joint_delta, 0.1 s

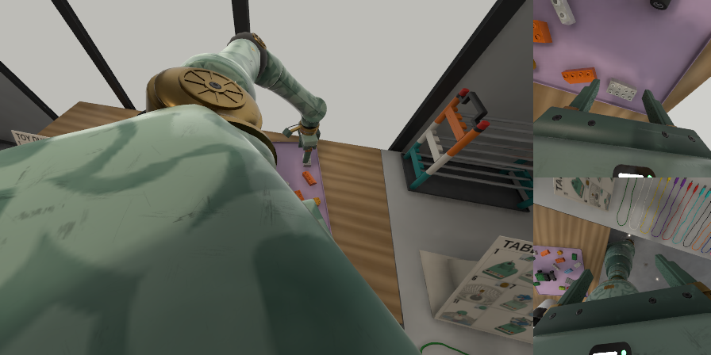R joints 128 34 -97 105 -98 116 -148, 391 -130 521, 0 0 -100, 0 -100 0, 110. L joints 69 71 -109 73 110 -54 5, 366 554 74, 0 0 -100, 18 98 0, 75. Torso joints 419. Base. Head 73 55. Camera 61 69 686, 17 55 -82, 96 -29 0

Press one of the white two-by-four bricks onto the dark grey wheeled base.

R500501501502500500501500 L469439521411531502369500
